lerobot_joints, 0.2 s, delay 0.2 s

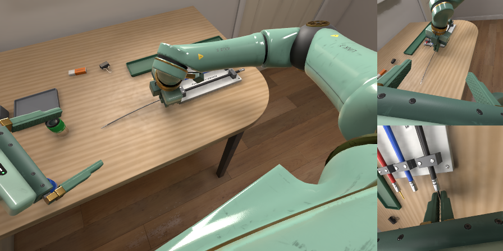R joints 76 44 -85 106 -155 86 138, 545 -191 827, 38 3 -92, -92 12 -38, 5. L joints 40 46 -40 143 -141 65 -39, 399 47 997, 38 -80 -46, -88 -17 -43, 110. Torso joints 278. Camera 150 -38 1300, 46 -29 -84, -54 -84 0
{"right_j1.pos": 76.3, "right_j2.pos": 43.6, "right_j3.pos": -84.9, "right_j4.pos": 105.6, "right_j5.pos": -154.7, "right_j6.pos": 86.3, "right_j7.pos": 137.9, "right_grip.pos": 4, "left_j1.pos": 39.8, "left_j2.pos": 46.3, "left_j3.pos": -39.6, "left_j4.pos": 142.7, "left_j5.pos": -141.0, "left_j6.pos": 65.1, "left_j7.pos": -38.9, "left_grip.pos": 100, "t1.pos": 278.2}

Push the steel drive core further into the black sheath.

{"right_j1.pos": 76.4, "right_j2.pos": 41.6, "right_j3.pos": -85.1, "right_j4.pos": 104.7, "right_j5.pos": -155.3, "right_j6.pos": 87.1, "right_j7.pos": 138.5, "right_grip.pos": 15, "left_j1.pos": 39.8, "left_j2.pos": 46.4, "left_j3.pos": -39.6, "left_j4.pos": 142.7, "left_j5.pos": -140.8, "left_j6.pos": 65.0, "left_j7.pos": -38.9, "left_grip.pos": 100, "t1.pos": 278.2}
